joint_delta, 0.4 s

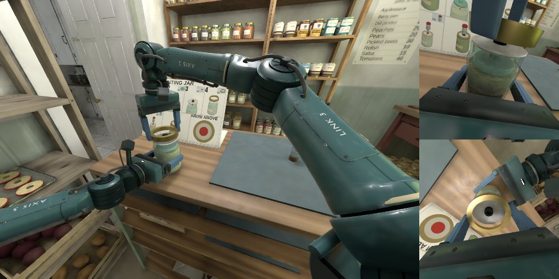R joints 117 12 -102 60 -64 98 -150, 542 -70 145, 0 1 -100, -28 96 1, 87. L joints 82 30 -95 107 -4 -28 -92, 543 -73 54, 65 -75 -15, -75 -66 0, 87. Torso joints 269. Base. Head -24 29. Camera 112 -37 344, 79 -36 -49, -41 -91 0

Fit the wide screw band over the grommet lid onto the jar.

R486509497523491480510490 L504499497500503499497490 B500500500 E501500
